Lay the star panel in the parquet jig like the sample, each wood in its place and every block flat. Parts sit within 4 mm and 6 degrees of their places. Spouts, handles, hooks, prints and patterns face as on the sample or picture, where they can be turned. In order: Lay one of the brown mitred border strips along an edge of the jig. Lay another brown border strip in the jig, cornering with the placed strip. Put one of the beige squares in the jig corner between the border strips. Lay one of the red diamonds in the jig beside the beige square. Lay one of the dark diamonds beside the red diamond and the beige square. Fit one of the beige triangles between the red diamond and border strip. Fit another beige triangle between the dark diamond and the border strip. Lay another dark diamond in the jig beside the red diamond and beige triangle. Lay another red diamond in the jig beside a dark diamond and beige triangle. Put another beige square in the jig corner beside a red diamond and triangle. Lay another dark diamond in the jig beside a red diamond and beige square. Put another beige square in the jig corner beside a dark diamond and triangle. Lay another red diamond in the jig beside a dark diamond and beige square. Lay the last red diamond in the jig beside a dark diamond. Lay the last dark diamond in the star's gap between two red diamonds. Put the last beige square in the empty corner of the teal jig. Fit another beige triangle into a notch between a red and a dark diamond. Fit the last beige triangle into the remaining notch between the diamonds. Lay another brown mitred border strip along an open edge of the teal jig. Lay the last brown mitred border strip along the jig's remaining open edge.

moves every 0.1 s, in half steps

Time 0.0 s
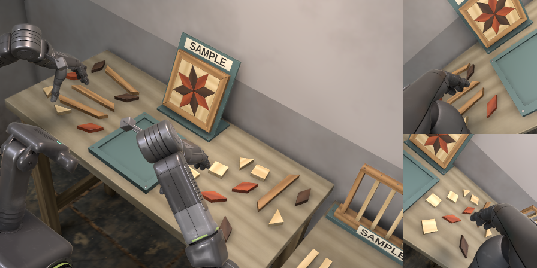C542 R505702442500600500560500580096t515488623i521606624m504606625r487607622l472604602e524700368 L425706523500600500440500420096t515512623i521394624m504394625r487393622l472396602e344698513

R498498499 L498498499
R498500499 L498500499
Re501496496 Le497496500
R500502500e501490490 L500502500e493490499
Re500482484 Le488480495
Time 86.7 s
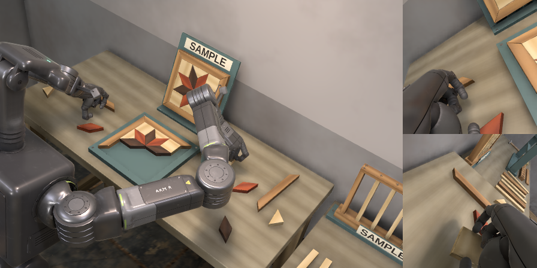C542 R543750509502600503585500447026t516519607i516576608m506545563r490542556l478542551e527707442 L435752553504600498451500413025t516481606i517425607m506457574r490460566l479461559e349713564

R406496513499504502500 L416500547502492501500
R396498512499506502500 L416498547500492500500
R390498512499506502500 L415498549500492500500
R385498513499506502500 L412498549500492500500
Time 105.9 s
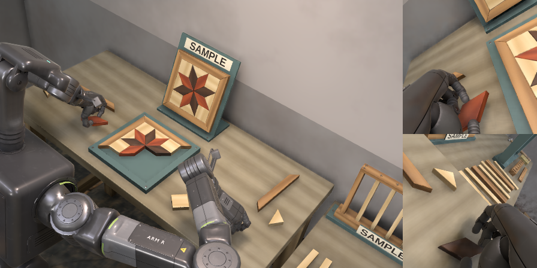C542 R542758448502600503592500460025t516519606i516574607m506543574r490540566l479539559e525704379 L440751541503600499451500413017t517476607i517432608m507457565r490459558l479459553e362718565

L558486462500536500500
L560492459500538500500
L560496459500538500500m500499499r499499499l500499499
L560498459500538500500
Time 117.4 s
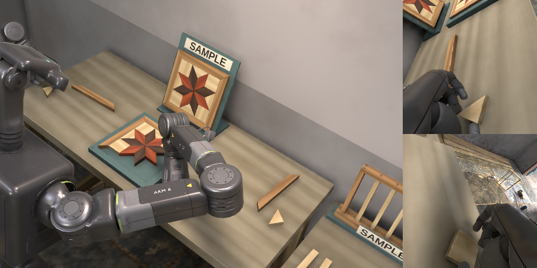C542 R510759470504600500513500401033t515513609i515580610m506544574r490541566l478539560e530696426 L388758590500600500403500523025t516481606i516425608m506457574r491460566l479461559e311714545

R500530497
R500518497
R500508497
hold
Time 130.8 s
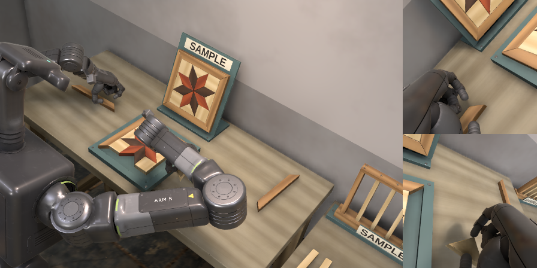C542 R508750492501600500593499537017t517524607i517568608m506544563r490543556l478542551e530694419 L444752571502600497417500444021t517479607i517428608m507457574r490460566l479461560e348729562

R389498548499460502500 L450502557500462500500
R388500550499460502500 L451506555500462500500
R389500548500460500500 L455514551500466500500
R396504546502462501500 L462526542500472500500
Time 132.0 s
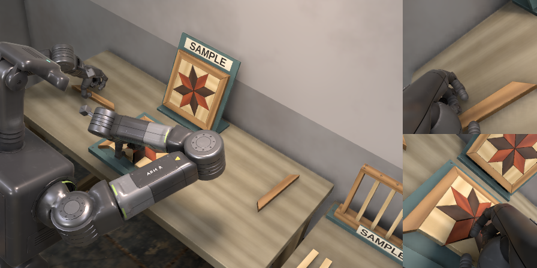C542 R469753510500600500565500576017t517524607i517568608m506544563r490543556l478542551e520693451 L431758586503600498441500419021t517479607i517428608m507457574r490460566l479461560e339730559

Le493466505
Le489452507
Le491450505
Le489452504
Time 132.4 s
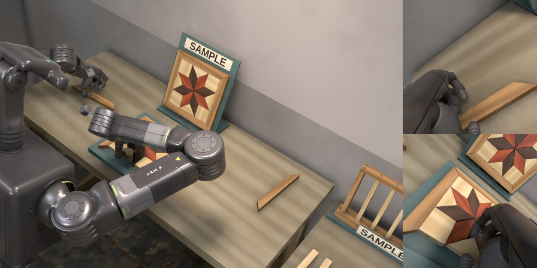C542 R469753510500600500565500576017t517524607i517568608m506545563r490543556l478542551e521694451 L431758586502600498441500419021t517479607i517428608m507457574r490460566l479461560e337722560

Le490452502
L500498497e493454502
Le499456502
Le502456501
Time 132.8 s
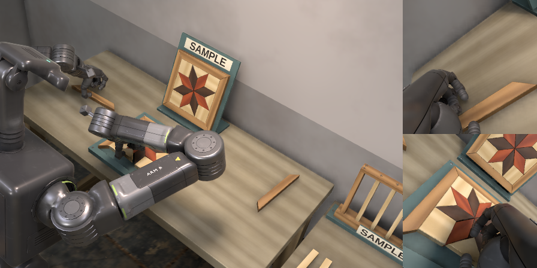C542 R469753510500600500565500576017t517524607i517568608m506544563r490543556l478542551e521693451 L431758586503600498441500419021t517479607i517428608m507457574r490460566l479461560e336713560

Le500456500
Le503458500
Le501458498
Le504456498
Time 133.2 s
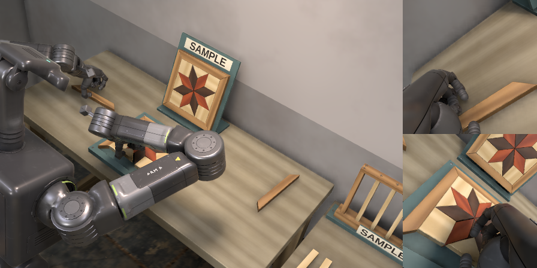C542 R469753510500600500565500576017t517524607i517568608m506545563r490543556l478542551e521694451 L431758586503600498441500419021t517479607i517428608m507457574r490460566l479461560e336704560

Le505450497
Le508450496
Re500502500 Le509448495
Le514448493
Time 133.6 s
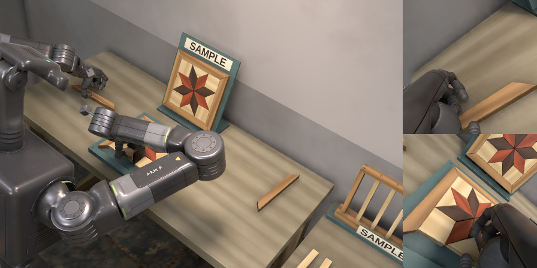C542 R469753510500600500565500576017t517524607i517568608m506544563r490543556l478542551e521694451 L431758586503600498441500419021t517479607i517428608m507457574r490460566l479461560e337695559

Le512446492
hold
hold
hold
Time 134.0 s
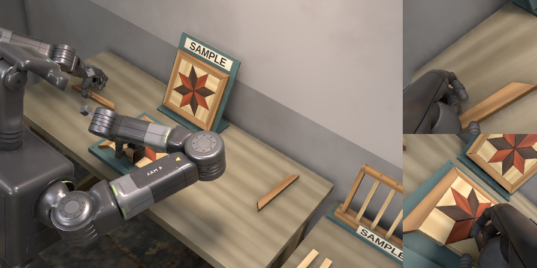C542 R469753510500600500565500576017t517524607i517568608m506544563r490543556l478542551e521694451 L431758586503600498441500419021t517479607i517428608m507457574r490460566l479461560e339688558

hold
hold
R500498497500498500500 L500498497t500497500i500503500
R500504497500494500500 L501510496500498500500t500497499i500503499l500500499
R500512497500488500500 L503520497i500502500l500501500
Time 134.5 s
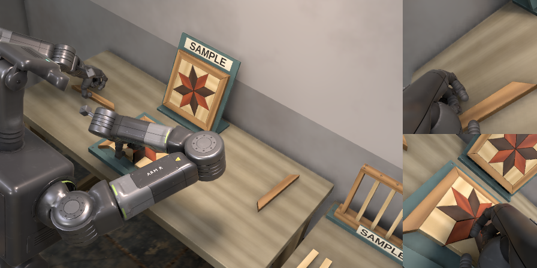C542 R469754510500600500563500577017t517524607i517568608m506544563r490543556l478542551e521694451 L431759586503600498442500419018t517477607i517430608m507457574r490460566l479461560e339688558

R500516497 L503522497t500498499i500502499
R501514498 L503512497t499500500i500500501
R503512500 L500504497t500501500
R504510501 Li500499500l500499500
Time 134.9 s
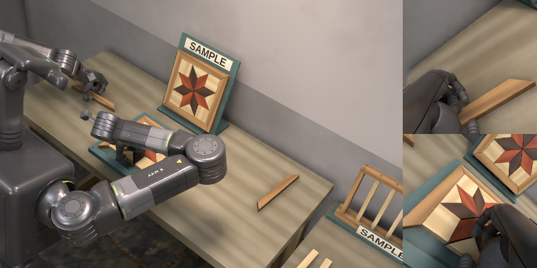C542 R469757510500600500560500580017t517524607i517568608m506544563r490543556l478542551e521696450 L431762586503600498442500419017t517476606i517431608m507457574r490460566l479462560e340690559

R506506502 L500498497
R506502502
R504500501
hold
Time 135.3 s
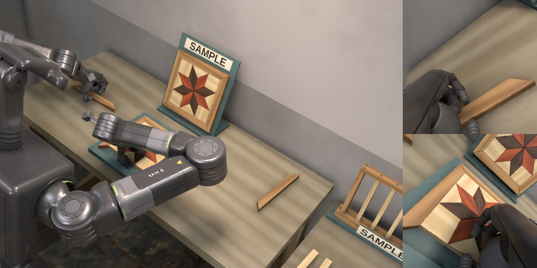C542 R470758511500600500560500580017t517524607i517568608m506544563r490543556l478542551e522697450 L431762586503600498442500419018t517476606i517430607m507457574r490460566l479461560e340690559

hold
hold
Rt500504498i501495498 Lt500495500i500505500
Rt501500500i500499500 Lt500489501i501511501
R500494497t500499500i500501500 Lt500499500i500501500
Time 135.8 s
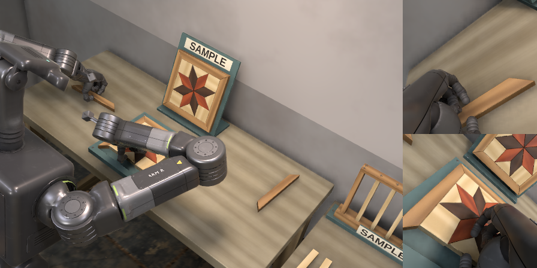C542 R470758511500600500560500580017t518524607i517568608m506545563r490543556l478542551e522697450 L431762586503600498442500419009t517471607i517436609m507457574r490460566l479461560e340690559

R500492497t500498500i500502500 Lt500504500i500501500
R501486498t499497500i499503500 Lt500502499i500503498l500500499
R501480498i499504500m500499505r500498503l501498504 Lt500496498i501507497m500500497r500499498l500500497
R509474495500504500500m500498507r500499503l500499503 Lt501493498i502508497r500500497
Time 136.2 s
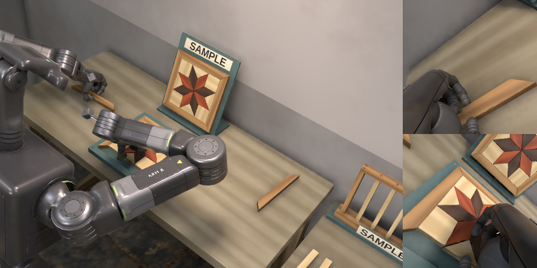C542 R470755511500600500560500580022t517521607i517571608m506544566r490542558l478541553e522696449 L431762586503600498442500419010t517473606i518438607m507457572r490459564l479461558e340690559

R525476492500510500500t500500499m500499507r500498506l501498506 Lt501493498m500500497l501500497
R549482489500520500500m500500506r500499504l500499503 Li501508497m500500497r500500497l501499498
R569488483502528501500m500501504l500500503 Lt501493497m500500497r500500497l501499498
R582492480502536501500m500501503r500500502l500500502 L500486497m500500497l500500498
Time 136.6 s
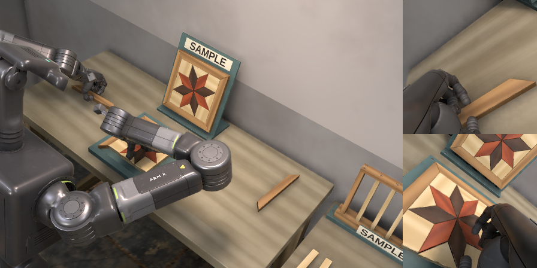C542 R480752509500600500571500570022t517521606i516572608m506543573r490541562l478540557e524694444 L431762586503600498442500419010t517471607i518437608m507457569r491460561l479460555e340690559

R590494479502538501500r500500502 L500464497m500500497r499500497l500500498
R593496479500540500500i500500499r500500502 L505446488501500498500
R595498478500540500500r500500502l501500501 L512442471m500500497r500499497l500499498
R593500476500542500500 L521454447500502500500
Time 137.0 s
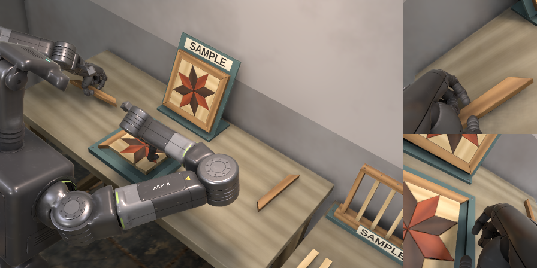C542 R499752505499600501587500548022t517521606i517572607m506544574r490541565l479539559e528695434 L433753583503600498442501419009t518471607i518437608m507457565r490459558l479459552e339687558

R596500479500542500500 L530468424
R595498478500540500500r500499501 L537480409500504500500m500499498r499499499l500499499
R593498479501540498500 L541488401
R593498479501540498500 L542492397
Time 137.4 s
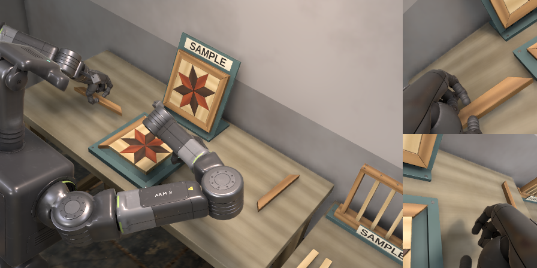C542 R517752501499600501597500522022t517521606i517572607m506544574r490540566l479540559e530697426 L440750565503600498440500420010t519471607i518437608m507456563r490458557l478458551e345683559

R593498479501540498500 L543496395500502500500m500499500r500498499
R595498478501542498500 L543498395500504500500
R592498478501542498500 L542500397
R593498479501540498500 L541498398
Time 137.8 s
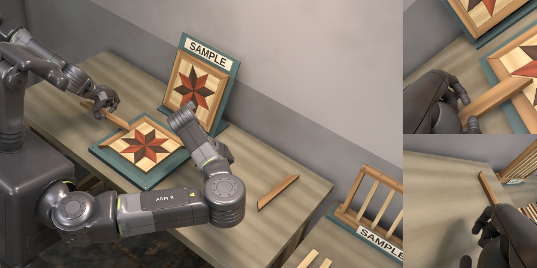C542 R536752497500600502600500494022t517521606i517572607m506544574r490540566l479540559e531699421 L448750545503600498439501421010t519471607i518437608m507455563r490457556l478458551e360679559

R593496479500540500500 L541498396498502499500
R590498479500540500500 L538498402498504499500
R586498481501540498500 L537498406
R585498483501538498500 L537498409500504500500
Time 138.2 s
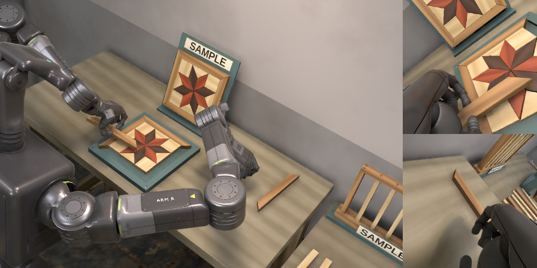C542 R554752493500600502595501468022t517521606i517572607m506544574r490540566l479540559e531700421 L456750526504600498437501422010t519471607i518437608m507455563r490457556l478458551e379675557

R582496483501536498500 L536498410
R577496483501534498500 L534500413
R570496485500532497500 L533502418500502500500
R564498486500530497500 L528508427
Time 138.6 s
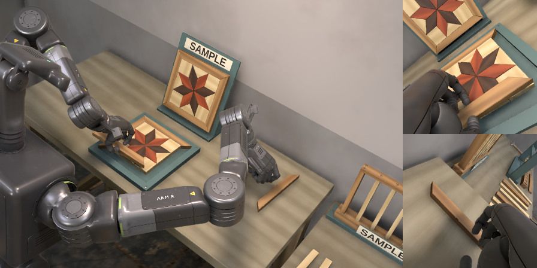C542 R570752490501600502585501447022t517521606i517572607m506544574r490540566l479540559e531701424 L463750509503600498436501423010t519471607i518437608m507455563r490457556l478458551e398674550

R560498488500526497500 L522512443
R554502488501524498500 L511512462
R549506489501522498500
R539516491501518498500
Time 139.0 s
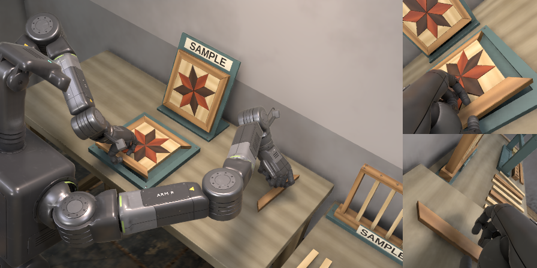C542 R581754487501600503575501434022t517521606i517572607m506544574r490540566l479540559e530702429 L466752502503600498436501423010t519471607i518437608m507455563r490457556l478458551e407675545

R532528493500514497500
R519528495498510499500 L497498500
R508516496
hold
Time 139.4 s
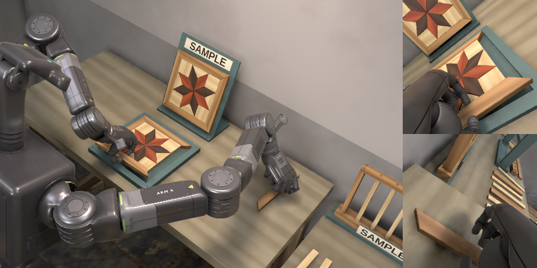C542 R585758487502600502571500430022t517521606i517572607m506544574r490540566l479540559e529704433 L466752503503600498436501423010t519471607i518437608m507455563r490457556l478458551e407675545

R497498497501500498500
hold
hold
R497498500t500503500i500498500 L497500500498502499500
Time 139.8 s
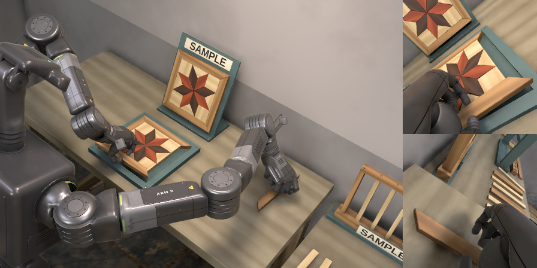C542 R584758487502600503571500430022t517521606i517572607m506544574r490540566l479540559e530705432 L466752502503600498436501423010t519471607i518437608m507455563r490457556l478458551e407675545

R497508500t500502500 L496510502495510496500
R494518500t500504499i501496499m500500498r500501498l500500499 L495520503492516494500
R494518500t499500500i500499500m500500501r500501500l500500501 L495520503
R496510499t500503499i500497499m500500499r500500499l500499500 L496514502
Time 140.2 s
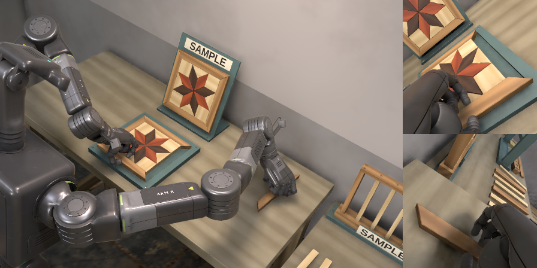C542 R584762487502600503571500430018t517524606i517569607m506544574r490541565l479539559e530706432 L465756503506600494431500428010t519471607i518437608m507455563r490457556l478458551e404678549

Rt500500501i500501501m500500501r500500501l500500501 L502508504
Rt500501500i500498500 L505502507
Rt500499501i500501501r500500501 L504498508
L500498506498500499500
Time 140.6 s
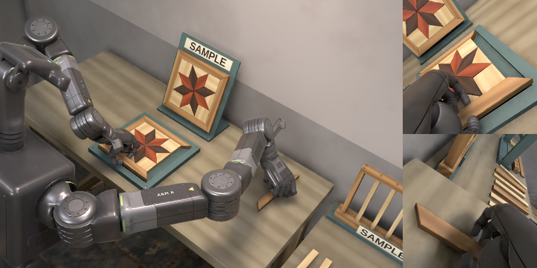C542 R584762486502600503571500430017t517525606i517569607m506544574r490540566l478539560e530706432 L466757504506600494431500428010t519471607i518437608m507455563r490457556l478458551e404680549

L497500503497500495500
L497502500495500493500
L492502501
L492500504
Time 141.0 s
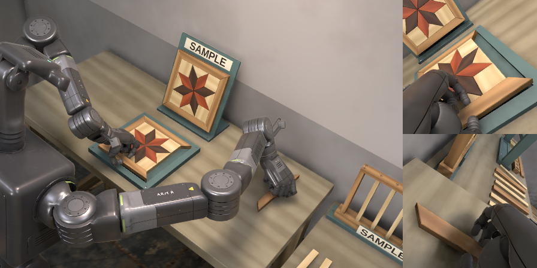C542 R584762487502600503571500430017t517524607i517569608m506544574r490540566l478539560e530706432 L466757504509599492431500428010t519471607i518437608m507455563r490457556l478458551e402681551

L493502502503500503500
L497502500505500504500
L498502499505500504500
hold
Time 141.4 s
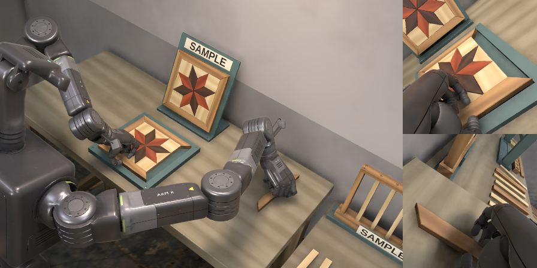C542 R584762486502600503571500430017t517524607i517569608m506544574r490540566l478539560e530706432 L466758505506600494430500428010t519471607i518437608m507455563r490457556l478458551e403681550

R497496500
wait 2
Rt501506500i501494500 Lt500497498i501505498
Rt501509500i501492500 Lt500500499i500501500
Rt500503499i500498499r500500499l500500499 L496494499t500501500i500499500
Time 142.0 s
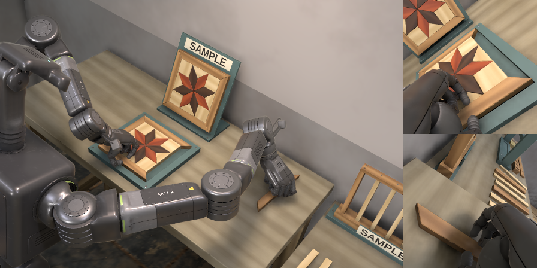C542 R584762487502600503571500430010t517529607i518564608m506544574r490540566l478539560e530706432 L466758505506600494431500428010t519471607i518437608m507455563r490457556l478458551e403681550

Rt500496500i500499500r499500500l501500500 L496492499t500502500i500498500
Rt500499499i500497499r500500499l501500500 L498486499t500503500i500497499
Rt500503498i501494498m500500497r500500497l500500498 L498478499t499507500i499492500m500501505r500502503l501502503
Rt500507497i501492497l500500497 L495464506500502500500t496511501i498487500m500500506l500501503
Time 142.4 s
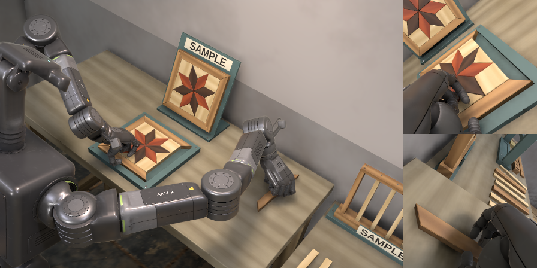C542 R584762487502600503571500430010t517528606i518563607m506544573r490540565l479539559e530706432 L466756504506600494430500428016t519475607i517433608m507455564r490457557l478459552e403680550

Rt500507497m500500497r500500497 L487450515500508500500t496515508i498484507m500500506r500502506l500502505
Rt500508497i501492497m500500497r500500497l501501498 L478450526502514501500t497514513i498483514m500500506r500500504
Rt501507497m500500497l501501498 L470460535502518501500t499511512i499491512r500500503l500500503
R497486500m500500497r500500497l501501498 L464476543500522503500i500495507m500501503r500500502l501500502
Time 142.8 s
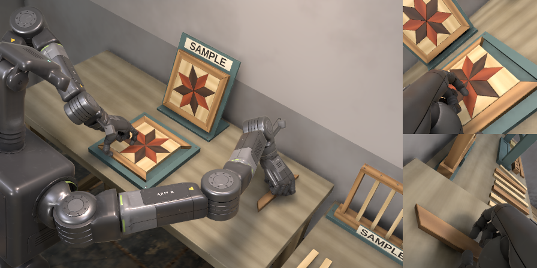C542 R584762487502600503571500430010t517529607i518563608m506544569r490540561l479540555e530706432 L462748509505600495425500434044t514493619i515412621m507456572r490459562l478460557e392676553

R497464500m500500497l500500498 L463486547502522501500m500501502r500500502
R490446502m500500497r500501497l500500498 L463492544502522501500r500500502l501500501
R476442504 L464496543502522501500r500500502l500500501
R460454508m500500497r500501498l500501498 L465498541502522501500
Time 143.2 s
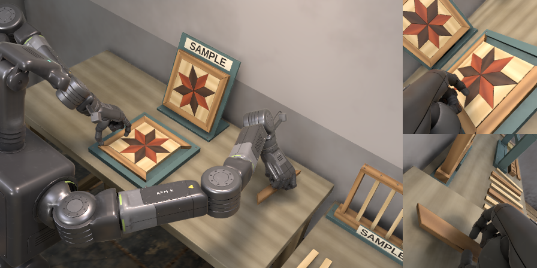C542 R583754487502600503571500430010t518529607i518563608m506544565r490541558l479541553e530703431 L456746518503600495416500446046t515495622i515411623m507457574r490459565l479460559e375679559

R446466512 L467500540502520501500r500501501l500501501
R436480514500498500500 L468498538502520501500
R436488514m500501499r499501499l500501499 L469498537502518501500
R430494515 L470498535503518500500t500500501
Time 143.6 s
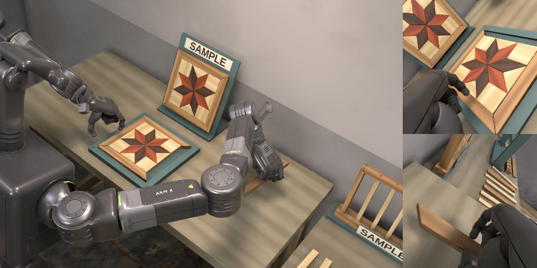C542 R571750490503600503572500430010t518529607i518563608m506544563r490542557l478542551e530700430 L450746526502600495409500458046t515495622i515411623m507457574r490460566l478461560e361683561

R416496519499498502500 L473498535503518500500
R401498521 L473498532500516500500t499500501
R394498523500496500500 L473498532500516500500t499500500
R389498524500496500500 L473500532502516501500
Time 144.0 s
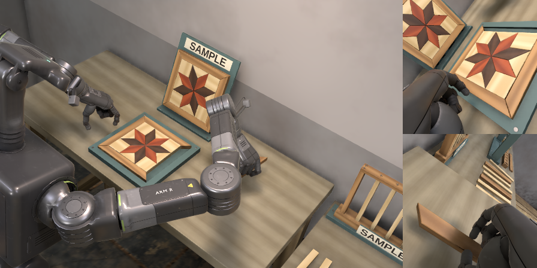C542 R554750494503600503573500431010t518529607i518563608m506545563r490542556l478542551e529700432 L445746533501600496405500469046t514495623i515411623m507457574r490460566l478461560e349687561

R390496525 L474498531503516500500
R387496526499496502500 L476498529502516501500
R387496526 L476498529502514501500
R389498524 L477500528502514501500
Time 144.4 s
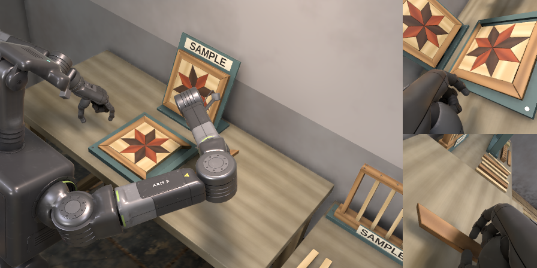C542 R532750499503600502575499433010t518529607i518563608m506545563r490542556l478542551e527696439 L440746539500600497402500479046t514495623i515411623m507457574r490460566l478461560e341691560

R389500524500498503500 L478498526501514498500
R390502525500496503500 L480498527501514498500
R394502523 L477498528503514500500
R408506519500498500500 L477498528502514501500
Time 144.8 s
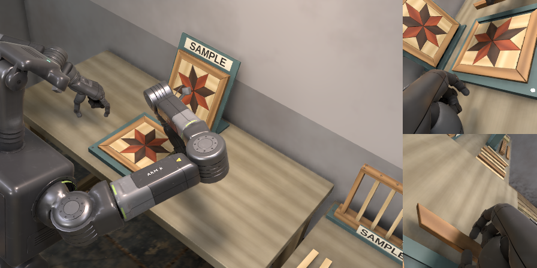C542 R511750504502600503576500435010t518529607i518563608m506545563r490542556l478542551e521692450 L436746545501600498401500488046t514495623i515411623m507457574r490460566l478461560e334694558

R426512514500498500500 L478496526502514501500
R451512509 L479496525500514500500
R479506503 L481498526503514500500
L479498525503514500500
